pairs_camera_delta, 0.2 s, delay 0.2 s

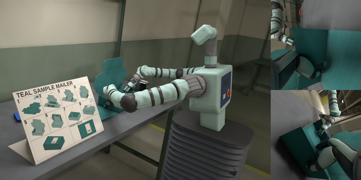R -62 25 1801, -47 80 37, -48 12 -87, 45, tips 13 10 104, 17 68 105, 4 68 105. L -188 104 1638, -62 55 56, -59 14 -79, 0, tips 14 -22 103, 17 -33 102, 4 -32 102. Base. Camera 1441, 14 -94 -32

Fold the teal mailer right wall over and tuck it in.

R: position x=+2 y=+9 z=+12 rotation rx=+9.9 ry=+2.4 rz=-1.6 grip=-9 thumb thumb_x=+0 thumb_y=+7 thumb_z=+0 index index_x=+1 index_y=+0 index_z=+0 middle middle_x=+0 middle_y=-5 middle_z=+0 | L: position x=-2 y=+10 z=+3 rotation rx=+1.4 ry=+0.2 rz=+1.3 thumb thumb_x=+1 thumb_y=-22 thumb_z=-7 index index_x=-2 index_y=+10 index_z=-6 middle middle_x=+1 middle_y=+3 middle_z=-2 | base forward=+0 left=+0 turn_left=+0.0
